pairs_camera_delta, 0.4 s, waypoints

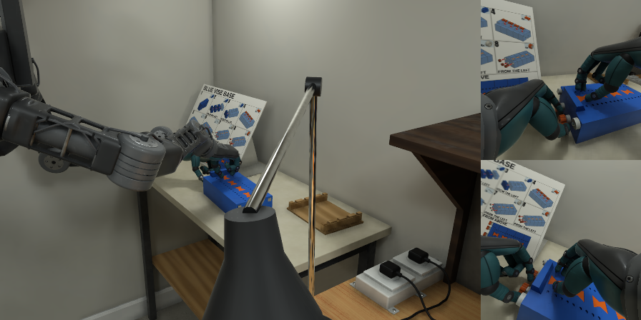R -46 40 1394, 6 78 62, 85 -37 38, 19, tips 15 31 124, 24 64 125, 6 64 125, -10 40 66. L -97 64 1450, 37 90 -23, -88 26 -40, 15, tips 15 -26 123, 15 -68 125, 6 -44 74, -10 -40 66. Base. Camera 595, 0 -94 -34

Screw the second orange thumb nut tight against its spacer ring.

R: position x=-4 y=+17 z=+2 rotation rx=-0.5 ry=+0.0 rz=+0.2 grip=+19 thumb thumb_x=-5 thumb_y=-19 thumb_z=+2 middle middle_x=+0 middle_y=+1 middle_z=+0 ring ring_x=+0 ring_y=+0 ring_z=-1 | L: position x=-2 y=+8 z=+2 rotation rx=+0.0 ry=-0.2 rz=+0.6 grip=-6 thumb thumb_x=+0 thumb_y=-3 thumb_z=+0 index index_x=+0 index_y=+3 index_z=+0 middle middle_x=+0 middle_y=+0 middle_z=+0 ring ring_x=+0 ring_y=+0 ring_z=+0 | base forward=+0 left=+0 turn_left=+0.0
